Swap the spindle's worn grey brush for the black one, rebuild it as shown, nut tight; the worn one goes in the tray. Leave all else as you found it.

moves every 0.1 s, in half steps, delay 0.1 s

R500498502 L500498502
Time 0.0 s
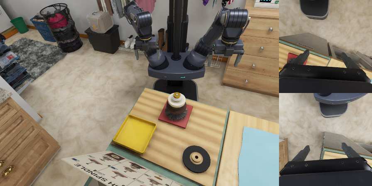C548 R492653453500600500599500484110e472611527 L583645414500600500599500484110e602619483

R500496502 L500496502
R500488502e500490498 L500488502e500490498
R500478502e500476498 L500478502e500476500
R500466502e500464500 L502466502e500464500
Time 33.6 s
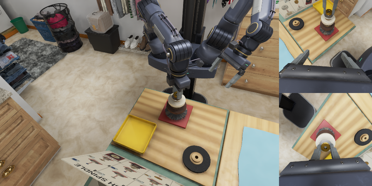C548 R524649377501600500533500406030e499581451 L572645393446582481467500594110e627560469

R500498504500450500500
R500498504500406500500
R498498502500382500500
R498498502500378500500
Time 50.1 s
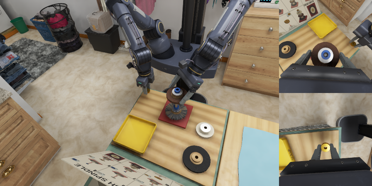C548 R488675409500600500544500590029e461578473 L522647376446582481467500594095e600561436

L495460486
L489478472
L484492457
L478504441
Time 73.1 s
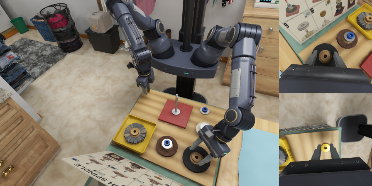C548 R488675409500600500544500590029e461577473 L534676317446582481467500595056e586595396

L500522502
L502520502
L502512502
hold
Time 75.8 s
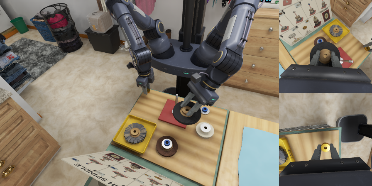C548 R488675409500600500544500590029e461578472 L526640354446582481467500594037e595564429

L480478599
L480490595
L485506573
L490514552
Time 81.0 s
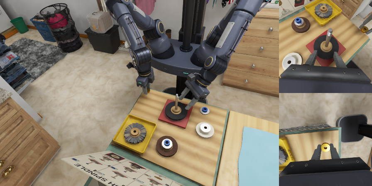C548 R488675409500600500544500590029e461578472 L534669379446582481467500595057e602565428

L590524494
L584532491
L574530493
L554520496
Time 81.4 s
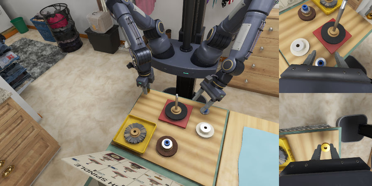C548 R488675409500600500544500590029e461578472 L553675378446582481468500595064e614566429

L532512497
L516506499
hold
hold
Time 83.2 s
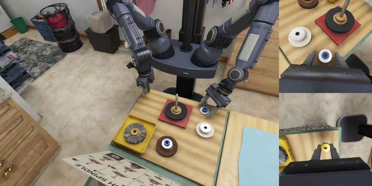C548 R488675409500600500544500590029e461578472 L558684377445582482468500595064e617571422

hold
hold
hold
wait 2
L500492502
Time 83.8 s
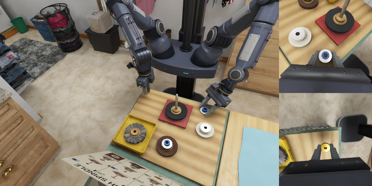C548 R488675409500600500544500590029e461578472 L558684377445582482468500595045e617571422

L500482502
L500466502
L496452502
L486436501
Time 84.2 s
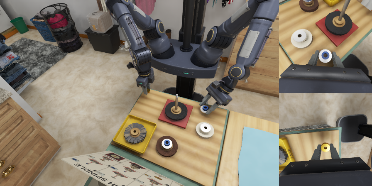C548 R488675409500600500544500590029e461578472 L558678377445582482467500595045e616568427

L472424503
L458418502
L446412502
L440410500
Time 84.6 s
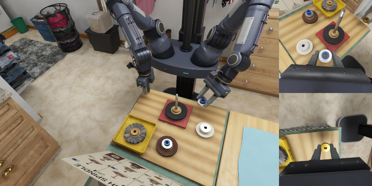C548 R488675409500600500544500590029e461578472 L549662377445582482468500595045e613562438

L438410501
L436414501
L438428501
L438444501500500500500
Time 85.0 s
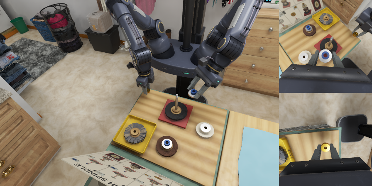C548 R488675409500600500544500590029e461578472 L538646376446582482468500595045e612560442

L442466502
L446484502
L452498500
L462510502e479506475
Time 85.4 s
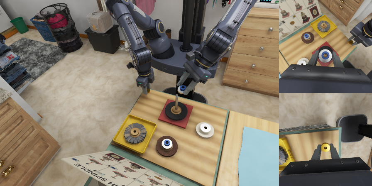C548 R488675409500600500544500590029e461578472 L525641376446582482468500595045e606560439

L474518501
L488520502
L496518502
L500510502
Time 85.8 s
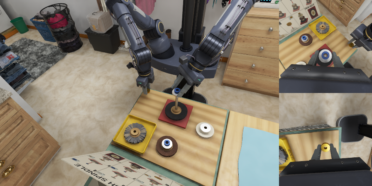C548 R488675409500600500544500590029e461578472 L522644376446582482468500595045e604561436

hold
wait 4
L500500502
L500504502
L500508502
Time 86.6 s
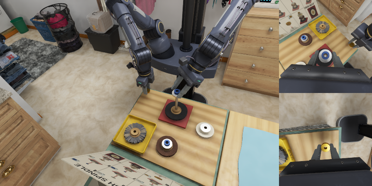C548 R488675409500600500544500590029e461578472 L522645376446582482468500595045e603561436

L502510502
L502510504
L502510504
L500512502
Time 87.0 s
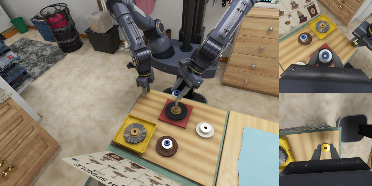C548 R488675409500600500544500590029e461578472 L522648376446582482468500595045e603561435

L500512500
L500510502
L502510502
L502508502
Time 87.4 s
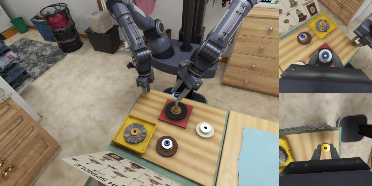C548 R488675409500600500544500590029e461578472 L522651376446582482468500595045e602562433

hold
hold
hold
L500508502
L500522502
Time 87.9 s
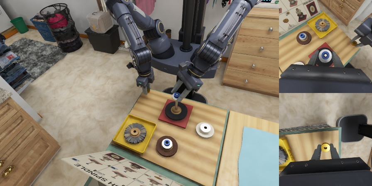C548 R488675409500600500544500590029e461578472 L522652376446582482468500595045e602562433

L500544502
L502560502
L500570502
L502566502
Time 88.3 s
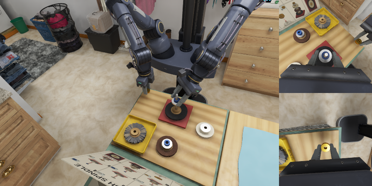C548 R488675409500600500544500590029e461578472 L522662376446582482468500595045e600564429

L502552502
L502536504
L500522504
L500514502500500500519
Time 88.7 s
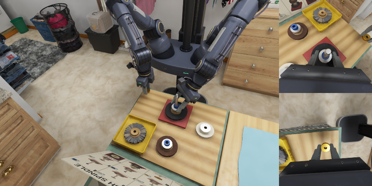C548 R488675409500600500544500590029e461578472 L522672376446582482468500595045e598569421

hold
hold
hold
L500500502
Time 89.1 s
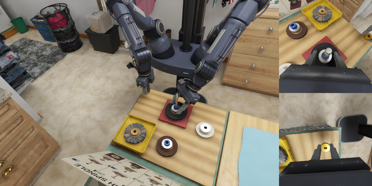C548 R488675409500600500544500590029e461578472 L522673376446582482468500595063e598569420

hold
hold
hold
L510492504
L522482509
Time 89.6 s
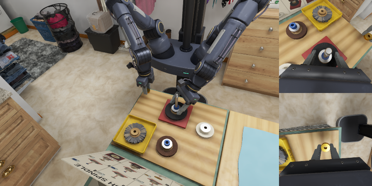C548 R488675409500600500544500590029e461578472 L521673376446582482468500595064e597569420

L542470512
L556462512
L560464496
L557472476
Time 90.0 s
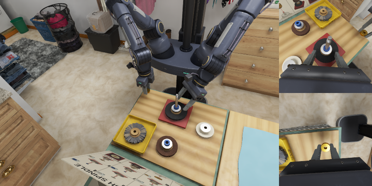C548 R488675409500600500544500590029e461578472 L530667378446582482467500595064e604566426

L554484448
L549494430
L531502421e508526460
L507504422498500500540
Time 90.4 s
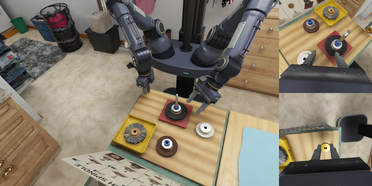C548 R488675409500600500544500590029e461578472 L541665366446582482468499595064e610567427

L475506425498500500540
L449508430498500500540
L425512435500500500540
L414512440500498500539
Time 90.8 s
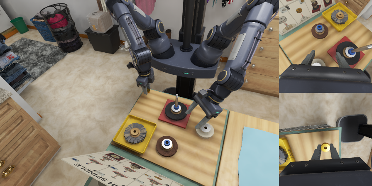C548 R488675409500600500544500590029e461578472 L535666351446582482468500595078e605573416

L406512444
L408510444
L414510448
L426508455
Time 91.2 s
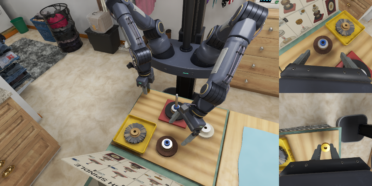C548 R488675409500600500544500590029e461578473 L514670337446582482468499595110e587584404

L445506468
L467502481
L484500493
hold
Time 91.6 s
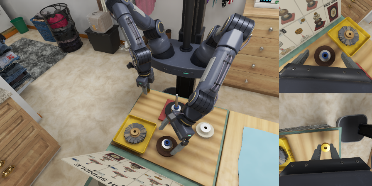C548 R488675409500600500544500590029e461578473 L506671332446582482467500595110e580589401

hold
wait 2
L502508500
L502518500
L500534502
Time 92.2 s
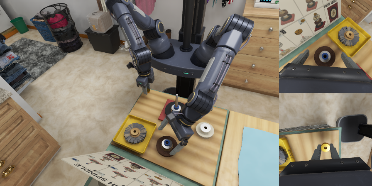C548 R488675409500600500544500590029e461578473 L506672332446582481467500594110e579591401

L498544504
L498542504
L500532502
L502524502
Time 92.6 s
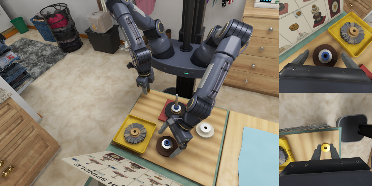C548 R488675409500600500544500590029e461578473 L505680332446582481467500594110e579594398

L502518502
L500510502
hold
hold
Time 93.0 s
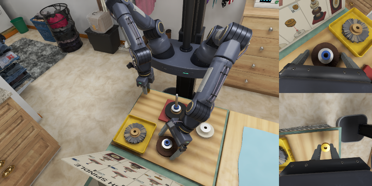C548 R488675409500600500544500590029e461578473 L506684332446582481467500594110e578596397

L500498502500500500474
hold
hold
hold
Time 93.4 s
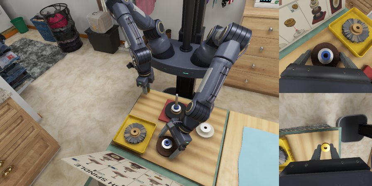C548 R488675409500600500544500590029e461578473 L505684332446582481467500594095e578596397

L502498502
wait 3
L500490502
L502478502
L502460504
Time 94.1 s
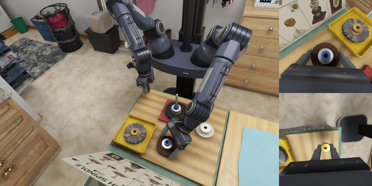C548 R488675409500600500544500590029e461578473 L506684332446582481467500594095e578596397

L504444510
L507430522e517458525
L515422537
L520414553
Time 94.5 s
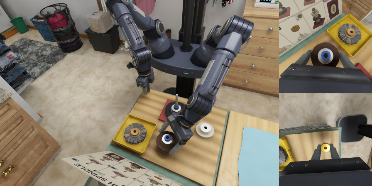C548 R488675409500600500544500590029e461577473 L507671335446582481467500594095e582586403

L523410563
L525406571
L527410573
L527418573
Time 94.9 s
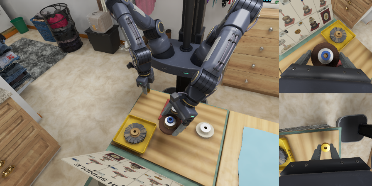C548 R488675409500600500544500590029e461577472 L511655346446582481467500594095e588575413

L529428577
L531454577
L529472579
L527488573
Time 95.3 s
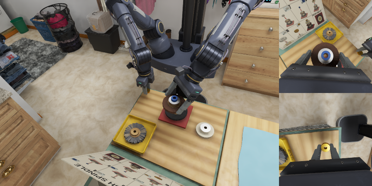C548 R488675409500600500544500590029e461578472 L517641363446582481467500594095e598563431

L523498563
L518510547
L513518533
L507522518
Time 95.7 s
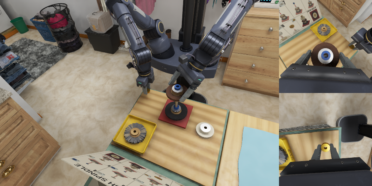C548 R488675409500600500544500590029e461578472 L521641374446582481467500594095e603561436

L502518508
L502512504
hold
hold
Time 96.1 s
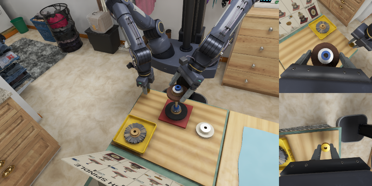C548 R488675409500600500544500590029e461578472 L522645376446582481467500594095e603561436

L500496502
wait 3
L500500502
L498500502
L498504502
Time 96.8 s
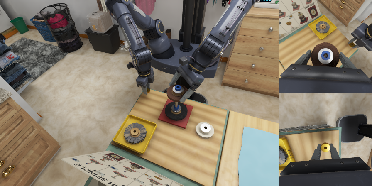C548 R488675409500600500544500590029e461578472 L522645376446582481467500594095e603561436

L498506502
L500510502
L502510502
L502510502
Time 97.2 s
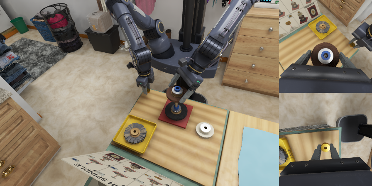C548 R488675409500600500544500590029e461578472 L521647376446582481467500594095e602561435

L500510502
L500510502
L502510502
L502510502
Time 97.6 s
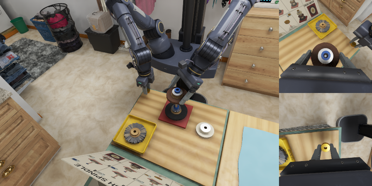C548 R488675409500600500544500590029e461578472 L521650376446582481467500594095e602562434

L500508502
L500504502
hold
hold
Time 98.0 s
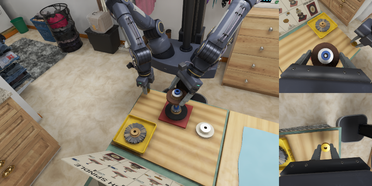C548 R488675409500600500544500590029e461578472 L521651376446582481467500594095e601562433

L502506502
L500516502
L500534502
L500546502
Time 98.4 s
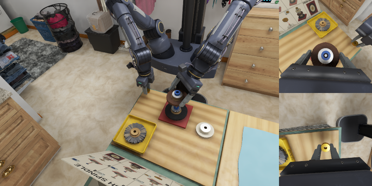C548 R488675409500600500544500590029e461578472 L521654376446582481467500594095e601562432

L502552502
L502550502
L502538502
L500524502
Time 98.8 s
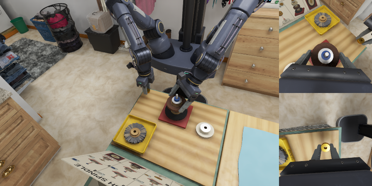C548 R488675409500600500544500590029e461578472 L521664376446582482467500594095e599565427

L502516502
L500512502500500500515
L500506502
hold
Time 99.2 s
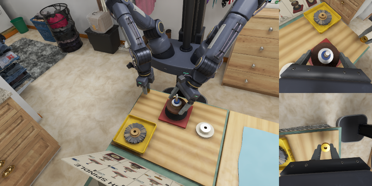C548 R488675409500600500544500590029e461578472 L521668376446582481467500594097e598567424

hold
hold
hold
L510492506
L522484509
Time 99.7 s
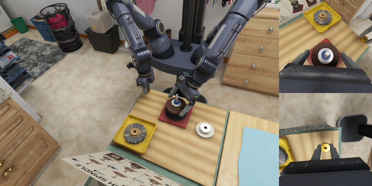C548 R488675409500600500544500590029e461578472 L522668376446582481467500594110e598566424

L542470512e541488528
L556462510
L562464497
L559472474
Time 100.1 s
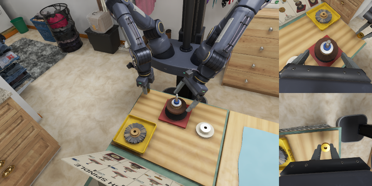C548 R488675409500600500544500590029e461578472 L532661377446582481467500594110e607564431

L556486444
L555500422500500500488
L554520412
L550538414
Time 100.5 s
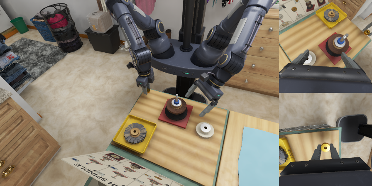C548 R488675409500600500544500590029e461578472 L543661363446582482467499594100e610567427

L541552426
L532556441498500500500
L522546463
L513532479
